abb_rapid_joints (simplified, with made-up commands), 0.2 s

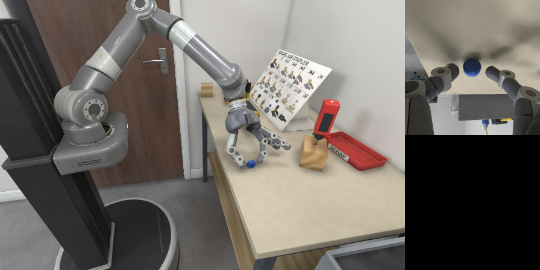R joints -44 49 -68 113 13 38 -38, 571 -216 852, 8 -56 -83, 100 3 8, 42, tips 0 -33 176, 30 125 157, 0 32 178, -30 125 156. Torso joints 639. Base. Camera 273 -681 1295, 22 81 -54, 96 -27 -1
MoveAbsJ [-44.4,49.4,-68.0,113.2,13.4,38.1,-37.7], v10, fine, tool0;
g_MoveTo 41.8;
Set_thumb [0.0,-33.5,175.5];
Set_index [30.3,124.6,157.0];
Set_middle [0.0,31.6,178.2];
Set_ring [-30.3,125.1,156.4];
Set_torso [638.6];
Set_base [0.0,0.0,0.0];

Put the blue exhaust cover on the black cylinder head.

MoveAbsJ [-49.6,57.5,-71.1,113.7,12.9,36.4,-31.3], v200, fine, tool0;
g_MoveTo 41.7;
Set_thumb [0.0,-33.3,175.5];
Set_index [30.3,124.8,156.7];
Set_middle [0.0,31.7,178.1];
Set_base [-0.1,0.0,0.0];
